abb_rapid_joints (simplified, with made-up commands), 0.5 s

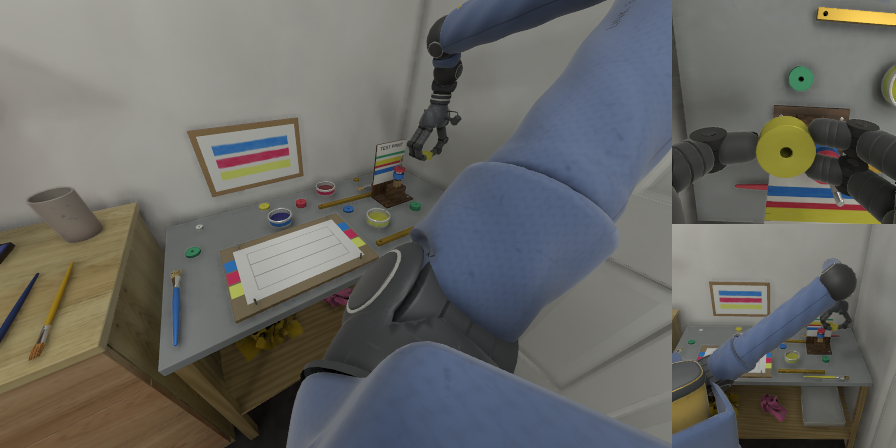R joints 31 140 -60 97 -67 39 11, 163 -951 197, 1 0 -100, 56 83 1, 34, tips 0 -29 158, 15 27 160, -15 26 160. Torso joints 454. Base. Head -63 37. Camera 89 -85 504, 36 -71 -61, -89 -46 0
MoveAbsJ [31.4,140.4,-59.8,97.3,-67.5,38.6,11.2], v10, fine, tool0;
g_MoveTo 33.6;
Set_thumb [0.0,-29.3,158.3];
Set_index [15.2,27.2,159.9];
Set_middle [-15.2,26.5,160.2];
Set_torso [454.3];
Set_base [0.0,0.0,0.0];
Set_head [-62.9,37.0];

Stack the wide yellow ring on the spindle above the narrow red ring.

MoveAbsJ [26.3,137.4,-51.7,95.7,-69.1,39.6,15.7], v200, fine, tool0;
g_MoveTo 18.8;
Set_thumb [0.0,-25.5,156.7];
Set_index [15.2,23.8,159.0];
Set_middle [-15.2,23.4,159.1];
